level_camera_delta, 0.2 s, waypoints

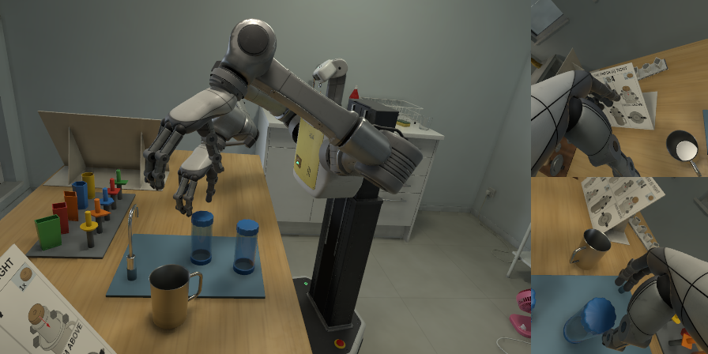R -126 422 793, 0 100 0, -54 0 -84, 71, tips 12 8 134, 25 94 136, 7 95 136, -11 43 71. L -112 236 559, 0 100 0, 75 0 66, 104, tips 9 10 133, 25 -112 135, 6 -113 135, -11 -113 131. Base. Camera 601, 4 39 92, 99 -10 0

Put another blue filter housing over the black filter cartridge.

R511531504500500500499t500500500i501500500m500500500r500501499 L499499500500500500500 B500500500
